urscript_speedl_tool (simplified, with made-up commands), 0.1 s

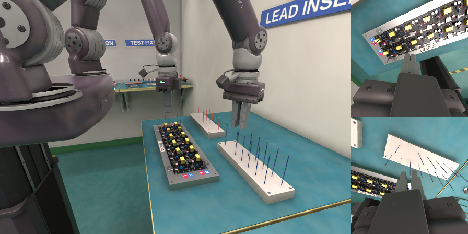R 185 196 458, 0 100 1, 71 0 -70, 12. L -29 189 592, 0 100 1, -33 1 -95, 0. Base. Camera 326, -1 35 94, 100 2 0

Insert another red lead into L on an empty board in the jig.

right: speedl(in_tool([0.003, 0.004, 0.003, 0.00, 0.00, 0.00]), a=5)
right: rq_move(222)
left: speedl(in_tool([-0.003, 0.002, 0.098, 0.00, 0.00, 0.00]), a=5)
left: rq_move(254)
set_base([0.000, 0.000, 0.00])
